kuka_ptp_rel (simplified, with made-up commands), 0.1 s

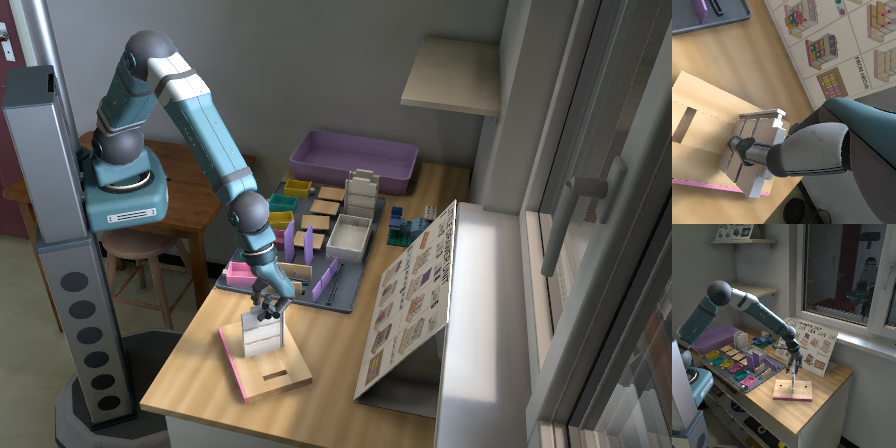R joints 67 34 100 28 -48, 261 -506 140, -46 -6 -89, 82 -41 -40, 0, tips 65 33 115, 21 47 121, 5 40 64. Torso joints 606. Base. Camera 49 -1319 948, 34 75 -56, 92 -38 5

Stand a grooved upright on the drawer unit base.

PTP_REL {A1 -0.02, A2 -1.24, A3 -0.28, A4 1.50, A5 0.01}
